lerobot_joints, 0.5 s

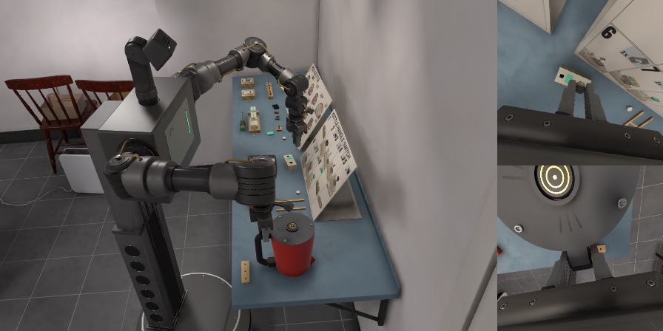R joints 100 12 -119 119 -61 -4 -3, 414 -111 167, 0 0 -100, 28 -96 0, 32. L joints 95 63 -122 95 -62 0 -23, 459 503 123, 0 0 -100, 58 -82 0, 16. Torso joints 831. Base. Camera 623 -1080 1219, -19 77 -61, 98 19 -7
{"right_j1.pos": 99.8, "right_j2.pos": 12.3, "right_j3.pos": -119.3, "right_j4.pos": 118.8, "right_j5.pos": -61.5, "right_j6.pos": -4.2, "right_j7.pos": -3.2, "right_grip.pos": 29, "left_j1.pos": 95.0, "left_j2.pos": 62.6, "left_j3.pos": -122.2, "left_j4.pos": 95.0, "left_j5.pos": -62.0, "left_j6.pos": -0.2, "left_j7.pos": -23.1, "left_grip.pos": 14, "t1.pos": 831.4, "forward.pos": 0.0, "left.pos": 0.0, "turn_left.pos": 0.0}

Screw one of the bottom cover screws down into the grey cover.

{"right_j1.pos": 100.3, "right_j2.pos": 11.9, "right_j3.pos": -119.8, "right_j4.pos": 118.6, "right_j5.pos": -61.0, "right_j6.pos": -4.1, "right_j7.pos": -18.6, "right_grip.pos": 19, "left_j1.pos": 95.0, "left_j2.pos": 62.7, "left_j3.pos": -122.2, "left_j4.pos": 95.1, "left_j5.pos": -62.0, "left_j6.pos": -0.2, "left_j7.pos": -23.1, "left_grip.pos": 8, "t1.pos": 831.4, "forward.pos": 0.0, "left.pos": 0.0, "turn_left.pos": 0.0}
